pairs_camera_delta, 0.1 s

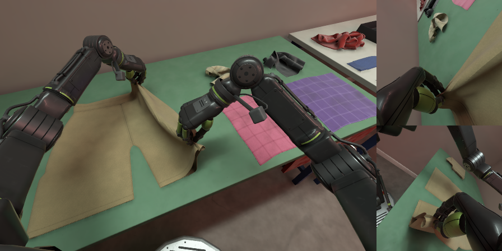R 14 38 503, -7 64 77, -96 17 -24, 0, tips 16 41 123, 21 56 126, 4 55 125, -13 50 122, -28 52 109. L -213 -180 750, -21 42 88, -82 41 -39, 3, tips 15 -39 123, 22 -57 126, 3 -56 125, -13 -51 121, -27 -52 109. Base. Head 6 51. Camera 1376, 0 -63 -78

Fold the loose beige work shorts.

R: position x=-21 y=-7 z=-21 rotation rx=-0.6 ry=-1.5 rz=+1.2 thumb thumb_x=+1 thumb_y=+13 thumb_z=-5 index index_x=-1 index_y=-9 index_z=-3 middle middle_x=+0 middle_y=-3 middle_z=-1 ring ring_x=+0 ring_y=+0 ring_z=+0 little little_x=+0 little_y=+0 little_z=+0 | L: position x=-10 y=-4 z=-10 rotation rx=-0.1 ry=+0.0 rz=+0.0 grip=-3 thumb thumb_x=+2 thumb_y=-14 thumb_z=-5 index index_x=-1 index_y=+11 index_z=-4 middle middle_x=+0 middle_y=+4 middle_z=-2 ring ring_x=+0 ring_y=-1 ring_z=+0 little little_x=+0 little_y=+0 little_z=+0 | base forward=+0 left=+0 turn_left=+0.0 | head pan=-0.1 tilt=+0.1
